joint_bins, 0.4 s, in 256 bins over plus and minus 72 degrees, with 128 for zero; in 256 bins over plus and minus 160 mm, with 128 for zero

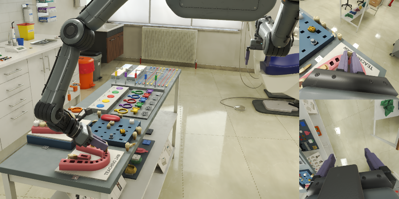R joints 32 -2 -3 69 2 -101 2, 605 -212 305, 0 0 -100, 0 -100 0, 94. L joints -22 46 -96 40 67 42 -125, -47 392 70, 40 -68 -62, -86 -51 0, 13. Torso joints 785. Base. Camera -1032 -28 690, 91 22 -37, 24 -97 3

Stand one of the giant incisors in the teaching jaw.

128 128 128 128 128 128 128 255 125 119 141 113 125 139 130 28 128 128 128 128
